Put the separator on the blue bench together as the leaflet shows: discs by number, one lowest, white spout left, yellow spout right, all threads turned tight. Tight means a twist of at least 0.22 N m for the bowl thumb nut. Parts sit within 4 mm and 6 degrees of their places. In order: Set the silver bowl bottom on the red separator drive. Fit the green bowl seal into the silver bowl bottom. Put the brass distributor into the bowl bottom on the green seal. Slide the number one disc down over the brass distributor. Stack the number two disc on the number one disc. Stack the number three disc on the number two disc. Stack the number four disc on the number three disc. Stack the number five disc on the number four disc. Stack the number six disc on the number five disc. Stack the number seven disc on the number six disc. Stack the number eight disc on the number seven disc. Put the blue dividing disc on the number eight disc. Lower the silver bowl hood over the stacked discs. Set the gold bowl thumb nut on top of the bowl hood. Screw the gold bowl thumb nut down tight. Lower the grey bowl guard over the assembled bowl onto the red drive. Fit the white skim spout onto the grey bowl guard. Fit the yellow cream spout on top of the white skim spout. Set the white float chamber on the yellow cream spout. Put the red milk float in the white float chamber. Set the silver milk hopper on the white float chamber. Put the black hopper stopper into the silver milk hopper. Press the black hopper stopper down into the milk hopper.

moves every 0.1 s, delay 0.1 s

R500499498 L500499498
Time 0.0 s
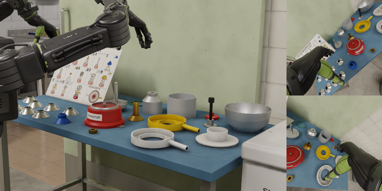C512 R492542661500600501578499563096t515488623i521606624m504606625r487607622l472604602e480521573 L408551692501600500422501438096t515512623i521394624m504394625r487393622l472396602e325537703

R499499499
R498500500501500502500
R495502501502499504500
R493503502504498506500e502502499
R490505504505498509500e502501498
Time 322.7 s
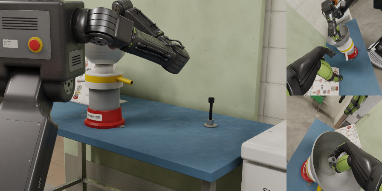C512 R464557696497600503442496581016t515531624i524561626m505563626r490542556l478542551e530551637 L414530727500600500404500527078t515499625i524406626m506406626r490460566l479461560e337511696

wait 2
R500499499t502513497i499493498m500493498
Rt500501500i500501500m500500501r500499500
Rt500498500i500503500m500502500
Rt500497500i500504500m500504500
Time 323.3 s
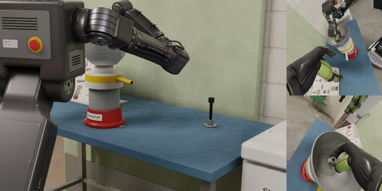C512 R464558696498600503442496581018t515529625i524561626m505563626r490543556l478542551e530552636 L414530727500600500404500526078t515499625i524406626m506406626r490460566l479461560e337511696

Rt500491499i500512499m500510499r500499502l500499501
Rt500490499m500511499r500497503l501497503
Rt500494500i500507500m501506500r500499506l501498505
Rt500499500m501501500l500499503
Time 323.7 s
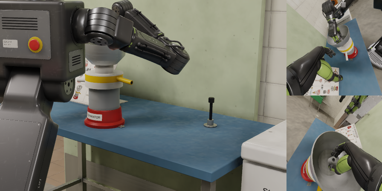C512 R464558696497600503442496581036t515521624i524572625m505573625r490540558l478540552e530552636 L414530727500600500404500527078t515499625i524406626m506406626r490460566l479461560e337511696

R500495499r500499503l500500502
R500488499r500500502l500500502
R499474499r500500502
R499458499r500500502
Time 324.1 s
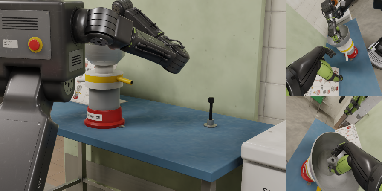C512 R464556696497600503442496581038t515520624i524574626m506574625r490539563l478539556e530551637 L414530727500600500404500527078t515499625i524406626m506406626r490460566l479461560e337511696

R501448499t500502500i499497500m500499500r500500502l501500502
R504445499500501500500t500508499i499494499m500496499r500501500l501500501
R516459498500502500500t500503500i500497500m500498500r500501501l500500502
R536486496500503500500t500498501i500501500m500500501
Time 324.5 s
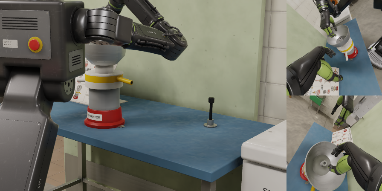C512 R464535696498600503443496582034t515523624i523571625m506572625r490540565l479539558e528538645 L414530727500600500404500526078t515499625i524406626m506406626r490460566l479461560e337511696

R554506495499503500500t500496501m500501501l500500501
R562514494499503500500i500502500
R563516494500503500500
R562516494500503499500
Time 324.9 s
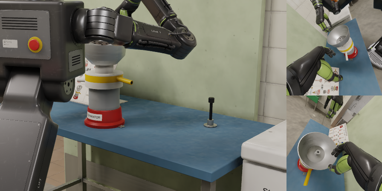C512 R485534695497600503446496584035t515522625i524572625m506572626r490541566l479539560e537539633 L414530727500600500404500526078t515499625i524406626m506406626r490460566l479461560e337511696

R561516495500503499500
R561516495500503499500
R561515494499503499500
R561515494499503499500
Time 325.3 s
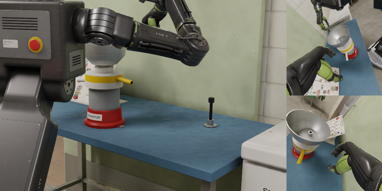C512 R512542693498600503450497587036t515522625i524572625m506572626r490541566l479539560e544541616 L415530727500600500404500526078t515499625i524406626m506406626r490460566l479461560e337511696

R560515495500503499500
R561516495500503499500
R561515495500503499500
R561515495500503499500
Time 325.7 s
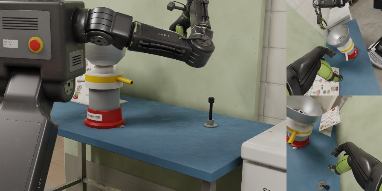C512 R540549691498600502454497589036t515522625i524572625m506572626r490541566l479539560e546540606 L415530727500600500404500526078t515499625i524406626m506406626r490460566l479461560e337511696

R557519495500504499500
R553526495499504499500
R542538496499503499500
R525550498500503498500
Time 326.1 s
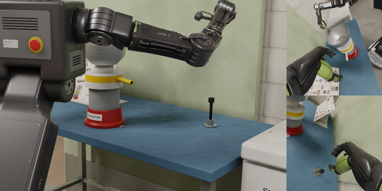C512 R566558689498600502459498591036t515522625i524572625m506572626r490541566l479539560e546540607 L415530727500600500404500526078t515499625i524406626m506406626r490460566l479461560e337511696

R511557499500503498500
R503555499500503499500
R499543499500502499500
R498527499
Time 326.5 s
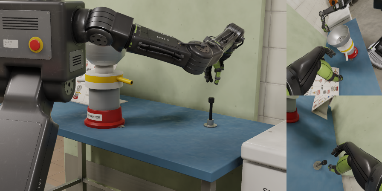C512 R574582688499600501463499593036t515521625i524572625m506572626r490541566l479539560e545547606 L415530727500600500404500526078t515499625i524406626m506406626r490460566l479461560e337511696

R498513499e499502499
R498506499
hold
hold
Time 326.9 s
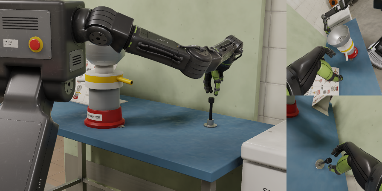C512 R574591688500600501464499593036t515521625i524572625m506572626r490541566l479539560e544549604 L415530727500600500404500527078t515499625i524406626m506406626r490460566l479461560e337511696

R498498500
hold
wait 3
R497498499
hold
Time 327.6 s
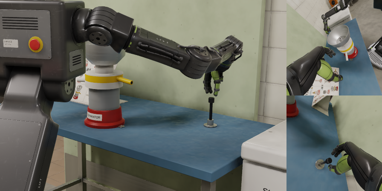C512 R574591689500600501464499593036t515521625i524572625m506572626r490541566l479539560e544549605 L415530727500600500404500526078t515499625i524406626m506406626r490460566l479461560e337511696

R498498499500501500500
hold
hold
R500506500
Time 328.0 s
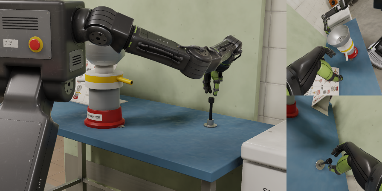C512 R573591688500600501465499593036t515521625i524572625m506572626r490541566l479539560e544549604 L415530727500600500404500527078t515499625i524406626m506406626r490460566l479461560e337511696

R500513500
R499515499
R498512499
R498506499
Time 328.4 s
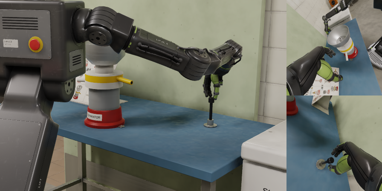C512 R574596689500600501465499594036t515521625i524572625m506572626r490541566l479539560e543551605 L415530727500600500404500526078t515499625i524406626m506406626r490460566l479461560e337511696

hold
R499498499
Rt500506500i500495500m500494500
hold
Rt500506500i500495500m500494500
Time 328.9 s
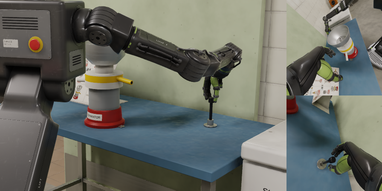C512 R573598689500600501465499594033t515523625i524571626m506571626r490541566l479539560e543552605 L415530727500600500404500527078t515499625i524406626m506406626r490460566l479461560e337511696

Rt500505500i500495500m500494500
Rt500505500i500495500m500494500
Rt500505500i500494500m500494500
Rt500500499i500494499m500500499
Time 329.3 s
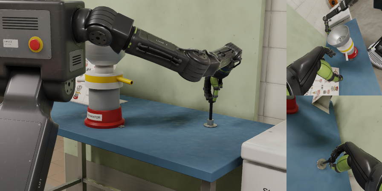C512 R573598689500600501465499594020t515529625i524564626m506563626r490541566l479539560e543552605 L415530727500600500404500526078t515499625i524406626m506406626r490460566l479461560e337511696

Rt500509498i499497499m500496498
Rt502522493i498493497m499490495r500500498l500500498
Rt503526491i498491496m499488495r500500497l501500497
Ri499489496
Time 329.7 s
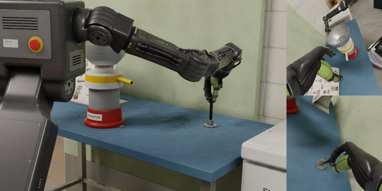C512 R573598689500600501465499594017t515530625i523563625m506562625r490541565l479539559e543552605 L415530727500600500404500526078t515499625i524406626m506406626r490460566l479461560e337511696

Ri499488496m500488495r500500497l501501497
Rt502522492i498488496r500500497
Rl500500498
Rr500500497l500500498
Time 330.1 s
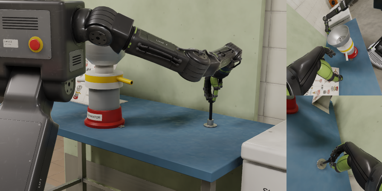C512 R573598689500600501465499594015t515532624i525563625m507562625r490541561l479540555e543552605 L415530727500600500404500527078t515499625i524406626m506406626r490460566l479461560e337511696

R499495499
R499487499r499501497l500501498
R499473500
R499458500500499500500
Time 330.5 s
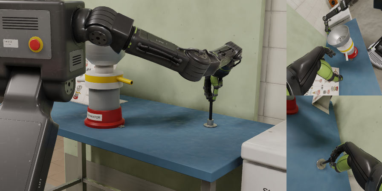C512 R573595689500600501465499593015t515532624i524563625m507562625r490541558l479540553e543551605 L415530727500600500404500527078t515499625i524406626m506406626r490460566l479461560e337511696

R498446499500498500500r500501498l500501499
R498438499500497500500
R497436500500497500500
R493435501500497500500
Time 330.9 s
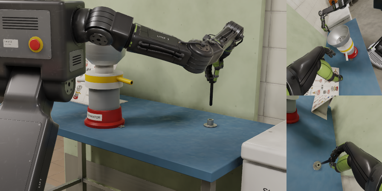C512 R573574689500600501462499592015t515532624i524563625m507562625r490542556l478541551e545544606 L415530727500600500404500526078t515499625i524406626m506406626r490460566l479461560e337511696

R484438501500497500500
R473443501499497500500
R460451502499497500500
R450460503500497500500e500492506
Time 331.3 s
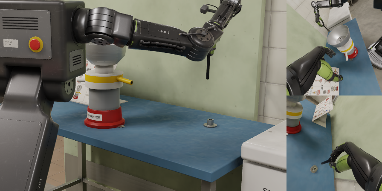C512 R567547689500600501458499591015t515532624i524563625m507562625r490542556l478542551e546535612 L415530727500600500404500526078t515499625i524406626m506406626r490460566l479461560e337511696

R444468503500497500500t503524491i498487496m499487495r500501500
R441474503500497501500t504527489i497485495m499486493
R439477504500497501500t504530487i497484494m499484492
R439477504500497501500t504531486i497483494
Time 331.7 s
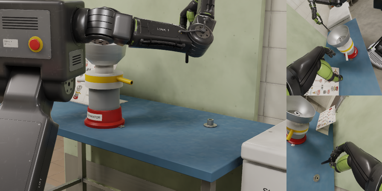C512 R544533691501600501454500589015t515532624i524562625m506562626r490543556l478542551e546533615 L415530727500600500404500526078t515499625i524406626m506406626r490460566l479461560e337511696

R439477504500497501500e495490519
R438476503500497500500e495486518
R438476503500497500500e492485523
R439477503500497501500t504527489i497485494m499485493e489481527
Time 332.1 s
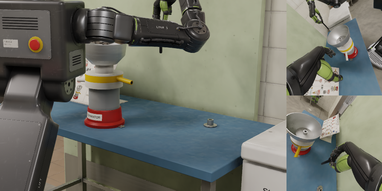C512 R517523692501600501450500587015t515532624i524562625m507562625r490543556l478542551e544529623 L415530727500600500404500527078t515499625i524406626m506406626r490460566l479461560e337511696

R439477503500497501500t503524491i497486495m499486494l500500499e486480530
R439477504501497500500t503523491i497487495m499487494e483478530
R439477503500497500500t503522492i498488496m499488495e481473529
R440475503500497501500i498488496e476473531
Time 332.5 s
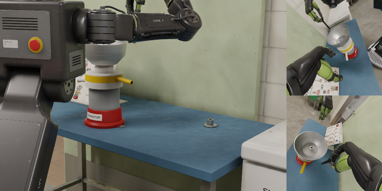C512 R491514694501600501446500584015t516532624i524562625m506561625r490543556l478542551e538520635 L415531727500600500404500527078t515499625i524406626m506406626r490460566l479461560e337511696

R445483503500498501500t503524491i498487495e475481529
R453493502501498501500t503522492i497488496
R469509501501498500500
R487524499500498500500
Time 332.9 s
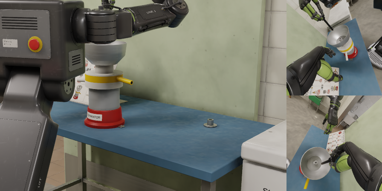C512 R467507696500600501443500582015t516532624i524562625m506561625r490543556l478542550e528511647 L414530727500600500404500527078t515499625i524406626m506406626r490460566l479461560e337511696

R499532498
R503533498
R501528498
R500520498
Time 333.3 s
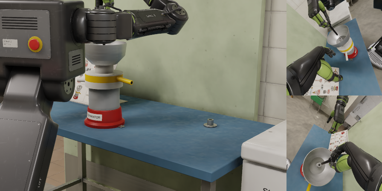C512 R464519696501600501442500581015t516532624i523563625m506561625r490543556l478542550e529519647 L414530727500600500404500527078t515499625i524406626m506406626r490460566l479461560e337511696

R500512499
R499506499
hold
Rt501522492m500489495
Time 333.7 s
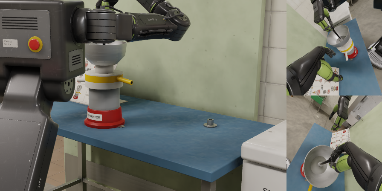C512 R464526696500600501442500581015t516532624i523563625m506561625r490543556l478542550e530523645 L414530727500600500404500526078t515499625i524406626m506406626r490460566l479461560e337511696

hold
R500499499
hold
hold
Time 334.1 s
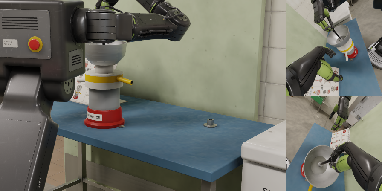C512 R463526696500600501442500581015t515532624i523563625m506561625r490543556l478542550e530523645 L414530727500600500404500526078t515499625i524406626m506406626r490460566l479461560e337511696

hold
R501500498
hold
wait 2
R501502499502500500500
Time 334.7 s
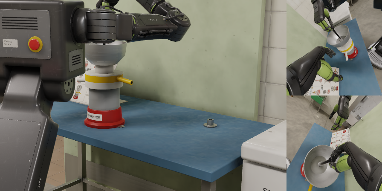C512 R464527696500600501442500581015t515532624i523563625m506561625r490543556l478542550e531523645 L414530727500600500404500526078t515499625i524406626m506406626r490460566l479461560e337511696

R501505498503500500500
R501507498
R500508499
R500511499
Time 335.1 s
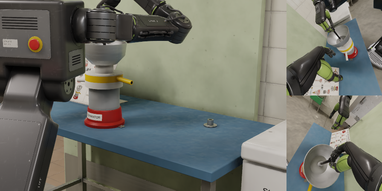C512 R464529696500600503442498581015t515532624i523563625m506561625r490543556l478542550e532525644 L414530727500600500404500527078t515499625i524406626m506406626r490460566l479461560e337511696

R500513499
R500515498t502523492i498486496m499488495
R500520499t502526490i498485495m499487495
R501519499t502529488i498483494m500486494
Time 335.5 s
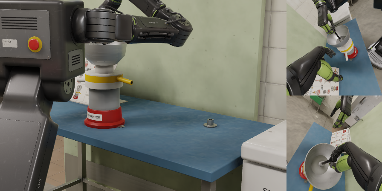C512 R464533696500600504442497581015t516532624i523563626m506560625r490543556l478542550e532528642 L414530727500600500404500526078t515499625i524406626m506406626r490460566l479461560e337511696

R501515499t502530487i498483493m500486494
R500506498t501518493
R499504497500499500500t501518492i497486494
R500498498t501519491i497486494
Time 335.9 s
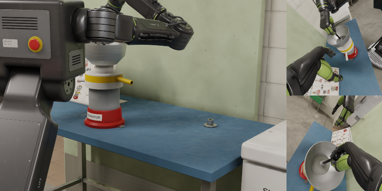C512 R464537696500600504442497581000t516541622i524557624m505555623r490543556l478542550e533531641 L414530727500600500404500527078t515499625i524406626m506406626r490460566l479461560e337511696

R500493499t501520491
R500493499t501517493i497487495m500492497
Rt501518492m500491496
Rt501520491i497485494
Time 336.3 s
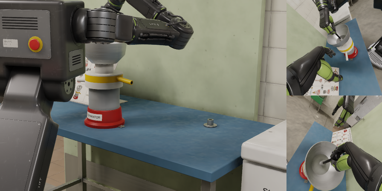C512 R464536696500600503441497581001t516541622i523558624m505555623r490543556l478542550e533530641 L414530728500600500404500527078t515499625i524406626m506406626r490460566l479461560e337511696

Rt501522490i497483493m500490495
hold
hold
hold
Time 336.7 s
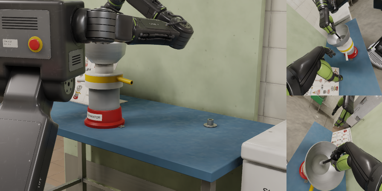C512 R464536696500600504441497581000t516541622i523558624m506555623r490543556l478542550e533530641 L414530727500600500404500526078t515499625i524406626m506406626r490460566l479461560e337511696

R499498498t500519492i498486494m500491496
Rt499515494i498488495m500493497
Rt499512496i498489496m500495498
Rt498510497i497491497m500496499
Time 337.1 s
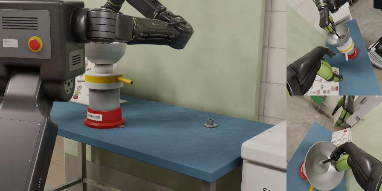C512 R464536696500600504441497581001t516540622i524557624m506555624r490543556l478542550e533530641 L414530727500600500404500526078t515499625i524406626m506406626r490460566l479461560e337511696

Rt498509497
Ri498492497m500497499
Rt499509497
Rt499508497m500498499
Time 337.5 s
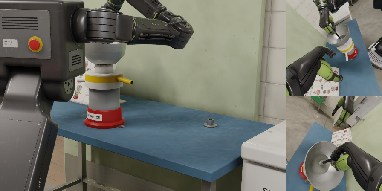C512 R464536696500600504441497581002t515539623i524558625m506555624r490543556l478542550e533530641 L414530727500600500404500527078t515499625i524406626m506406626r490460566l479461560e337511696

Rt499504498i499495498m500499499
Rt500501500i499500500m500499500
Rt500498500i500502500m500502500
Rt500497500i500504500m500504500
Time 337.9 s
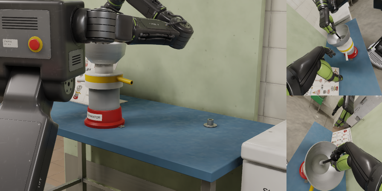C512 R464536696500600504441497581004t515537623i524558625m506555624r490543556l478542550e533530641 L414530727500600500404500527078t515499625i524406626m506406626r490460566l479461560e337511696

Rt500491500i500509500m500512500r500499502l500499501
Rt500484500i500515500m500518500l501498505
Rt500487501i500514500m500517500r500498506l501499504
Rt500493501i500505501m500507501r500499504l501498504
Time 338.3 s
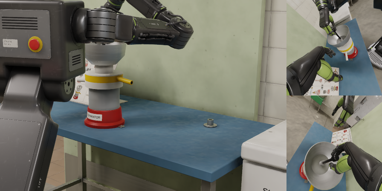C512 R464536696500600504441497581031t515525624i524571625m506571624r490542558l478540553e533530641 L414530727500600500404500526078t515499625i524406626m506406626r490460566l479461560e337511696

Ri500499501m500499501l500499504
Ri500497500r500500502l500500504
R500496498r500500502
R500489498r500500502
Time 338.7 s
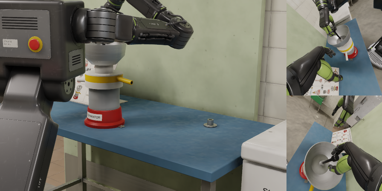C512 R464536696500600504441497581036t515521624i524573625m506573625r490541563l478539558e533530641 L414530727500600500404500526078t515499625i524406626m506406626r490460566l479461560e337511696

R500482499500499500500r500500502l501500501
R500477499500496500500r500500502
R502479493499490500500
R506488481499484500500r500499501
